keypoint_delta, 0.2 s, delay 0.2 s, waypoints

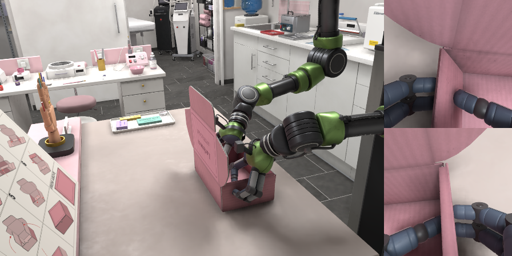R 18 502 911, -70 69 -20, -28 -1 96, 5, tips 0 -10 127, 12 12 130, -12 12 130. L 78 487 710, -59 79 -16, -29 -2 96, 16, tips 0 14 123, 12 -19 127, -12 -19 127. Base. Camera 527, -2 39 92, 100 5 0

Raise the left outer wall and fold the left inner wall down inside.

R504510502494494501497494491t500504498i500496498m500495498 L503514497501497479491495510t500493499i500511498m500513497 B500500500
